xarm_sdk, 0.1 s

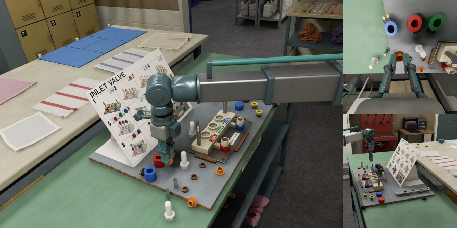R 702 391 119, 0 0 -100, 0 -100 0, 18. Camera 288 939 709, 48 -69 -54, -85 -52 -9
arm.set_servo_cartesian([701.8, 391.4, 118.7, -179.7, 0.0, 0.0])
arm.set_gripper_position(157)

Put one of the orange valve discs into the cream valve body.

arm.set_servo_cartesian([695.7, 323.4, 149.0, -180.0, 0.0, 0.0])
arm.set_gripper_position(98)
